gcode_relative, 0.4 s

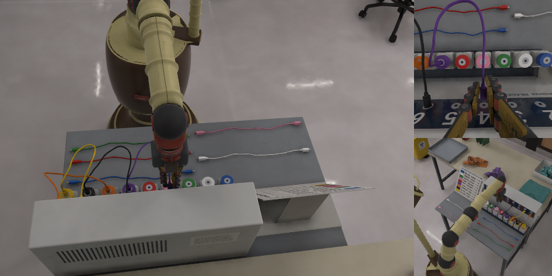R 741 211 944, 1 0 -100, -26 97 0, 13. Base. Camera 1243 291 1904, -57 1 -82, -10 99 8

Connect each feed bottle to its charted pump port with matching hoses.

G91 G1 X6.5 Y3.4 Z-6.0 A-0.1 B0.5 C0.0 S0.1
